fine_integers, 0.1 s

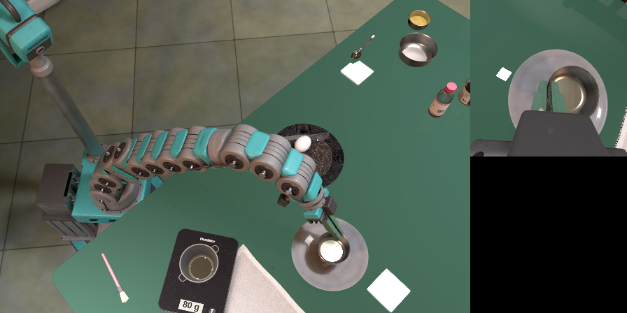R 772 -255 819, 52 -33 -79, -35 -92 16, 5. Camera 570 -624 1945, -6 46 -89, 100 5 -4
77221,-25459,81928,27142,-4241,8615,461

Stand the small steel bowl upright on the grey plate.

77221,-25452,81941,27135,-4234,8612,0
